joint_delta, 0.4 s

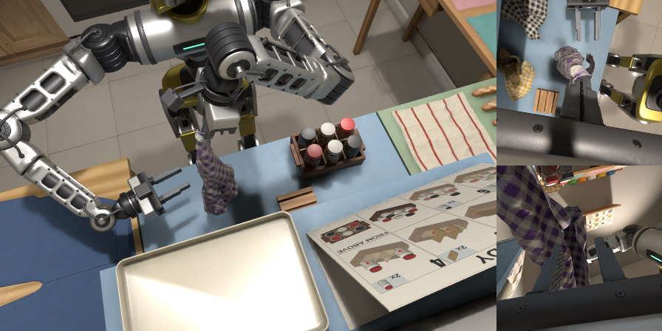R joints 91 60 -122 97 4 68 -121, 368 -136 1064, -26 96 -9, -97 -26 0, 40. L joints 98 6 -48 84 97 -115 -5, 387 -32 1293, 0 -31 -95, -100 0 0, 2. Torso joints 485. Base. Camera 713 -22 1849, -38 7 -92, 28 96 -4

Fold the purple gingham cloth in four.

R498495502502499497500497 L500500500500500500499498
